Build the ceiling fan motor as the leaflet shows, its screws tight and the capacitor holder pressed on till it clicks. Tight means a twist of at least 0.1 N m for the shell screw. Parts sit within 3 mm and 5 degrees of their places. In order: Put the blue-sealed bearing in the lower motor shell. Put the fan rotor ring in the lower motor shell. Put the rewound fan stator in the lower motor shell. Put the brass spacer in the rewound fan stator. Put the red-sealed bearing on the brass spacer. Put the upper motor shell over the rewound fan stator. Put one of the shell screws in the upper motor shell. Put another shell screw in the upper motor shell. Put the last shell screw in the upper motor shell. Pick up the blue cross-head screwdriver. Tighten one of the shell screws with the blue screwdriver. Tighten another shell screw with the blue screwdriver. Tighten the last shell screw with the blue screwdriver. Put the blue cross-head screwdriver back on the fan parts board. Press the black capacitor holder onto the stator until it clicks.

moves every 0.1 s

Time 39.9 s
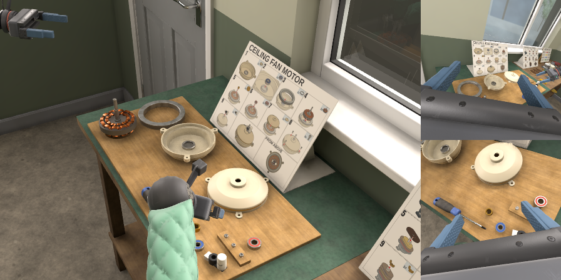C537 R489707456522575563594501466110e478677297 L387647585599507492492497400110e274754594

R501507491498504500500e498492499
R501505492498503500500e499495500
R501505493498503500500e499494498
R500504494e499495499
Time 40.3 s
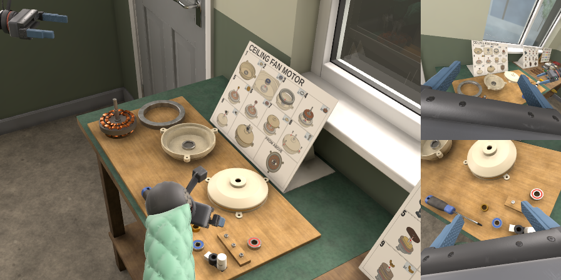C537 R490710454525576560592500462110e477674295 L387647585599507492492497400110e274754594

R500502494499502500500e499497499
R500501495e500498500
R500501496500502500500e500499500
hold
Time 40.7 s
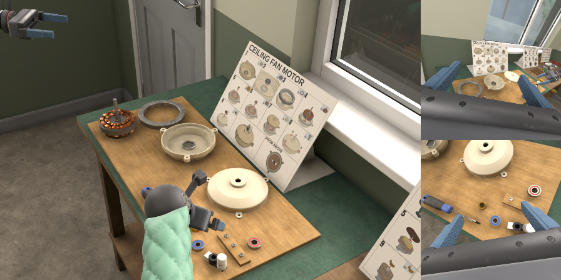C537 R490711452526577559591500459110e475673294 L387647585599507492492497400110e274754594

R500500499
hold
hold
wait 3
R498498498
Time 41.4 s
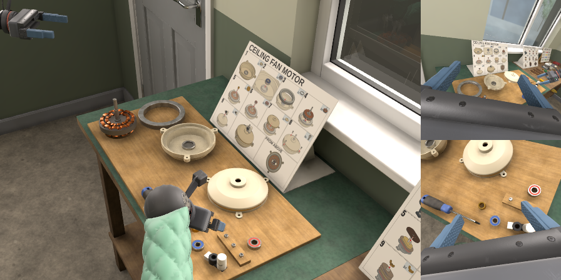C537 R490711452526577559591500459110e475673294 L387647585599507492492497400110e274754594

R498497498
hold
hold
hold
R499504499500500500460
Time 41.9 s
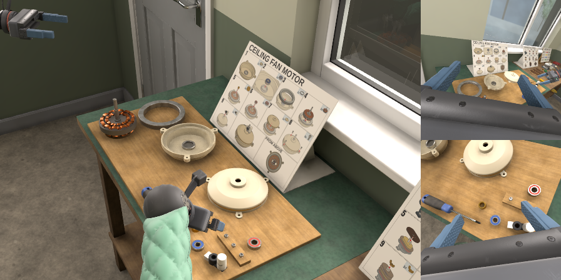C537 R490711452526577559591500459110e475673294 L387647585599507492492497400110e274754594

R499510499500500500460
R500516500500500500460
R500520500500500500460
R499518500500500500467
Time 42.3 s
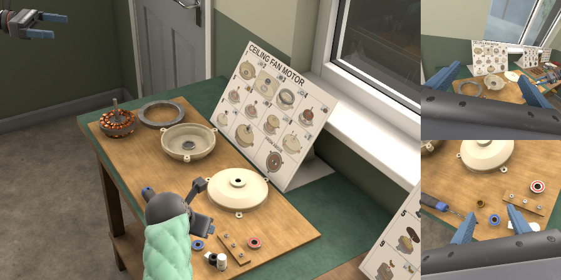C537 R490717452526577559591500459051e476676294 L387647585599507492492497400110e274754594

R499513499
R499505499
hold
hold
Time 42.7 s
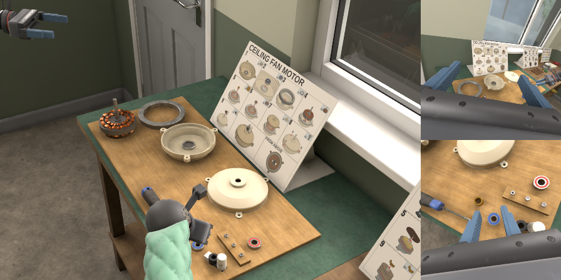C537 R490721452526577558591500459037e476677294 L387647585599507492492497400110e274754594

hold
R500505499
R500511499
R500516500e503502502
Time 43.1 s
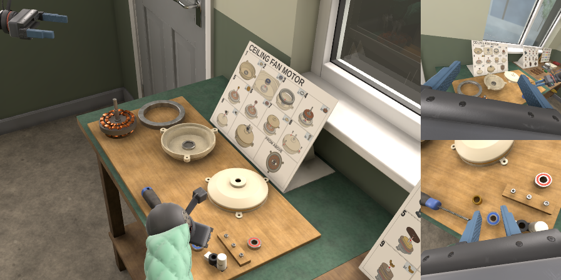C537 R490725452526577558591500459037e476678294 L387647585599507492492497400110e274754594

R499518500
R499516499
R499512499
R500505499
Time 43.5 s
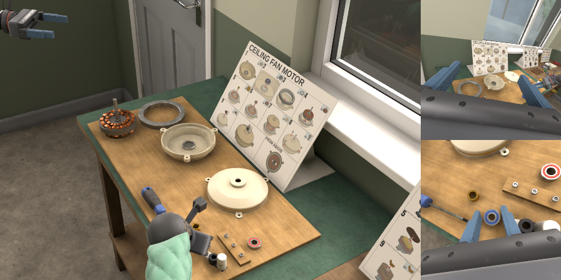C537 R490731452526577558591500459037e476679294 L387647585599507492492497400110e274754594

hold
hold
R499499499500500500463
hold
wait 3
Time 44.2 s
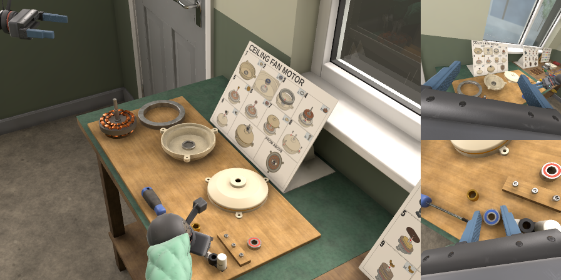C537 R490731452526577558591500459031e476680294 L387647585599507492492497400110e274754594

hold
hold
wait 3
R499489500
R499480504
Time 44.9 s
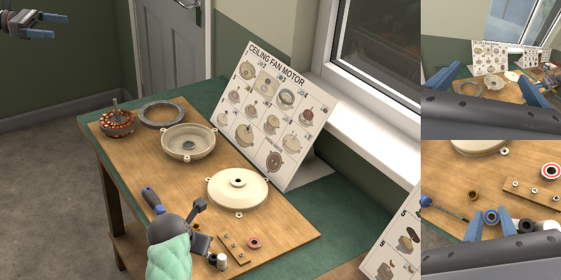C537 R490731452526577558591500459030e476679294 L387647585599507492492497400110e274754594

R498474518
R497474533500501500500e525483536
R495482545
R495490551500501500500
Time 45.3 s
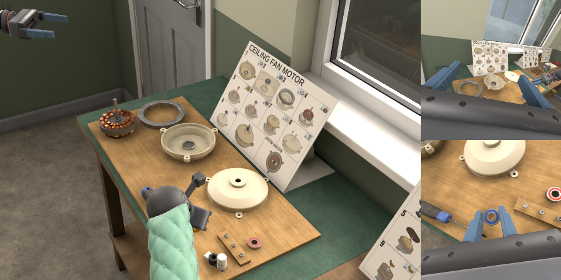C537 R489721462526577558591500459030e485673308 L387647585599507492492497400110e274754594

R494495553500501500500
R494495554e528492563
R494495553501501499500e523490563
R494495554e520492563
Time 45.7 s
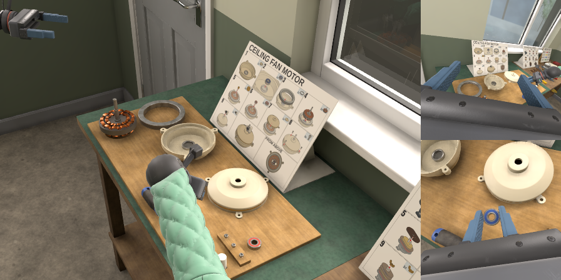C537 R487719485527577557591500458030e497670333 L387647585599507492492497400110e274754594

R494495553500501500500e517496562
R494495552500501500500e513495562
R494495552501501500500e510497560
R495495552e507498559
